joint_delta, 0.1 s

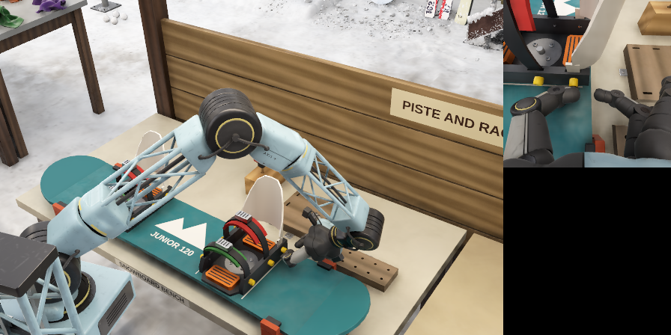R joints 54 53 -3 91 39 78 -63, 521 -402 72, 20 74 -64, 96 -28 -2, 22, tips 0 -24 157, 30 125 157, 0 22 160, -30 125 157. Torso joints 545. Base. Camera -652 -810 1239, 75 33 -58, 36 -93 -6

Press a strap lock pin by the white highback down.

R499498500502500499501501t500500500i500500500m500500500r500500500 B500500500
